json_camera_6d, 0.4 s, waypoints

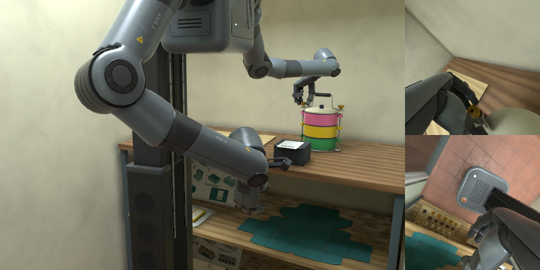R 161 161 935, 46 17 87, -37 93 1, 35, tips 17 21 124, 26 72 125, 6 73 124, -15 73 121. L 465 -151 1596, 1 98 21, 58 17 -80, 26, tips 17 -26 124, 25 -68 125, 6 -68 124, -13 -40 66. Base. Camera 1244, -1 -98 -21
{"right": {"position": [0.161, 0.161, 0.935], "rotation": [0.806, 0.327, -0.494, -0.368, 0.930, 0.014], "gripper": 0.035, "thumb": [0.017, 0.021, 0.124], "index": [0.026, 0.072, 0.125], "middle": [0.006, 0.073, 0.124], "ring": [-0.015, 0.073, 0.121]}, "left": {"position": [0.465, -0.151, 1.596], "rotation": [0.815, -0.127, 0.566, 0.580, 0.168, -0.797], "gripper": 0.026, "thumb": [0.017, -0.026, 0.124], "index": [0.025, -0.068, 0.125], "middle": [0.006, -0.068, 0.124], "ring": [-0.013, -0.040, 0.066]}, "base": [0.000, 0.000, 0.000]}

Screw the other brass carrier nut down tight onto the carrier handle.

{"right": {"position": [0.161, 0.162, 0.935], "rotation": [0.806, 0.327, -0.494, -0.368, 0.930, 0.014], "gripper": 0.035, "thumb": [0.017, 0.021, 0.124], "index": [0.026, 0.072, 0.125], "middle": [0.006, 0.073, 0.124], "ring": [-0.015, 0.073, 0.121]}, "left": {"position": [0.466, -0.149, 1.595], "rotation": [0.861, -0.106, 0.497, 0.508, 0.170, -0.844], "gripper": 0.003, "thumb": [0.018, -0.041, 0.120], "index": [0.025, -0.060, 0.123], "middle": [0.006, -0.060, 0.122], "ring": [-0.013, -0.040, 0.063]}, "base": [0.000, 0.000, 0.000]}
